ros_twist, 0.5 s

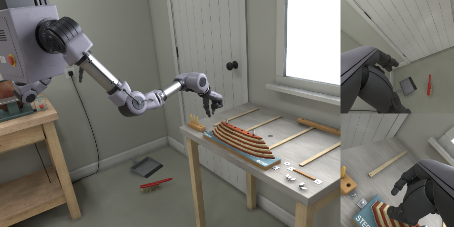R 595 -431 128, 1 0 -100, 100 -8 1, 11, tips 15 28 124, 22 65 125, 5 43 74, -11 40 66, -27 38 59. L 459 354 294, 1 0 -100, -100 1 -1, 96, tips 15 12 123, 26 -105 124, 5 -106 125, -16 -106 122, -39 -100 104. Base. Camera -502 -1165 661, 69 63 -36, 64 -76 -13

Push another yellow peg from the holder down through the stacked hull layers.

right_twist: {linear: {x: 0.068, y: 0.199, z: -0.040}, angular: {x: 0.00, y: 0.00, z: 0.00}}
right_gripper: {position: 0.011}
right_thumb: {thumb_x: 0.000, thumb_y: 0.000, thumb_z: 0.000}
right_index: {index_x: 0.000, index_y: 0.000, index_z: 0.000}
right_middle: {middle_x: 0.000, middle_y: 0.000, middle_z: 0.000}
right_ring: {ring_x: 0.000, ring_y: 0.000, ring_z: 0.000}
right_little: {little_x: 0.000, little_y: 0.000, little_z: 0.000}
left_twist: {linear: {x: 0.000, y: 0.000, z: 0.000}, angular: {x: 0.00, y: 0.00, z: 0.00}}
left_gripper: {position: 0.096}
left_thumb: {thumb_x: 0.000, thumb_y: 0.000, thumb_z: 0.000}
left_index: {index_x: 0.000, index_y: 0.000, index_z: 0.000}
left_middle: {middle_x: 0.000, middle_y: 0.000, middle_z: 0.000}
left_ring: {ring_x: 0.000, ring_y: 0.000, ring_z: 0.000}
left_little: {little_x: 0.000, little_y: 0.000, little_z: 0.000}
cmd_vel: {linear: {x: 0.000, y: 0.000}, angular: {z: 0.000}}
